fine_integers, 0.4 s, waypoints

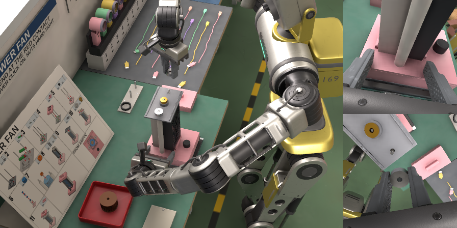R 375 -58 299, 0 0 -100, 68 -73 0, 24. L 426 63 60, -35 -85 -41, -92 38 0, 73. Base. Camera 413 1163 1459, -2 -67 -74, -100 7 -4
37548,-5821,29893,29228,11457,-10,2412,42647,6325,5961,11523,-17221,7504,7251,0,0,0

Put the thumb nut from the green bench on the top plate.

38221,-4207,30674,27253,15666,13,0,42561,6459,5319,11619,-17368,7434,7251,0,-1,0
